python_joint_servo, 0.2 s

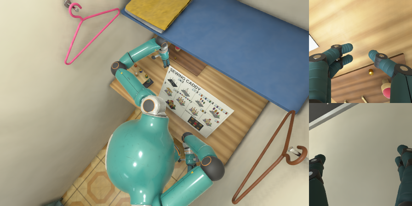R joints 136 -11 -124 101 131 -114 39, 266 -113 109, 17 -99 -1, 35 7 -93, 126, tips 0 -75 146, 12 74 147, -12 74 147. L joints -50 45 73 112 -94 97 87, 44 634 80, 1 -1 -100, -46 89 -1, 28, tips 0 24 146, 12 -22 147, -12 -22 147. Torso joints 415. Base. Camera 162 35 1073, -15 28 -95, 99 10 -13
right.servo_j([2.372, -0.185, -2.165, 1.768, 2.279, -1.994, 0.677])
right.gripper.move(0.126)
right.move_thumb(0.000, -0.075, 0.146)
right.move_index(0.012, 0.074, 0.147)
right.move_middle(-0.012, 0.074, 0.147)
left.servo_j([-0.874, 0.782, 1.273, 1.961, -1.637, 1.690, 1.518])
left.gripper.move(0.028)
left.move_thumb(0.000, 0.024, 0.146)
left.move_index(0.012, -0.022, 0.147)
left.move_middle(-0.012, -0.022, 0.147)
torso.move(0.415)
base.move(0.000, 0.000, 0.000)

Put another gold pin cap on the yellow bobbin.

left.servo_j([-0.801, 0.916, 1.203, 1.785, -1.666, 1.655, 1.474])
left.move_thumb(0.000, 0.023, 0.146)
left.move_middle(-0.012, -0.022, 0.146)
